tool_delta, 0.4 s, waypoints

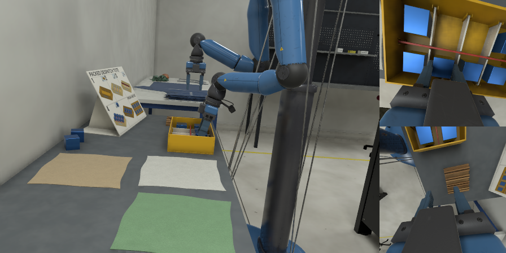R 36 191 1545, 0 100 0, -100 0 -1, 53. L 75 339 1246, -26 97 0, -1 0 100, 48. Base. Camera 1193, 2 25 97, 100 -7 0

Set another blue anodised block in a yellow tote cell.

R501500500 L499500504500501501490 B499500500
